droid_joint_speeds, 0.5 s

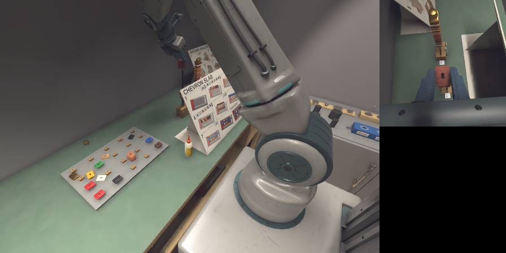R joints -4 39 -36 85 -17 47 -102, 596 -329 315, 0 -62 -79, -100 1 -1, 22. Torso joints 585. Base. Camera 82 300 562, 46 -63 -62, -80 -60 1

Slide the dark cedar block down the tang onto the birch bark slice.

[0.02, 0.04, 0.01, 0.02, 0.00, -0.06, 0.02, 0.89, 0.000, 0.000, 0.000, 0.000]
